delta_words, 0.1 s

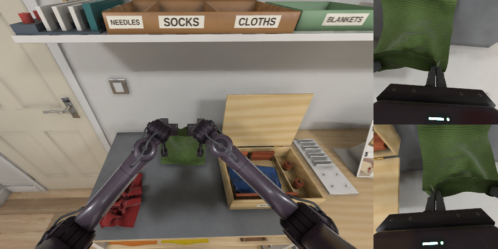R 58 506 529, 0 65 76, -100 0 0, 2. L -92 505 529, 0 65 76, -100 0 -1, 2. Base. Head 0 42. Camera 1547, 0 67 74, 100 0 0

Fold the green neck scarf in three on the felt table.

R down 19 away 18 tipnear 2 close 2 L left 1 down 18 away 18 tipnear 2 close 2 B500500500
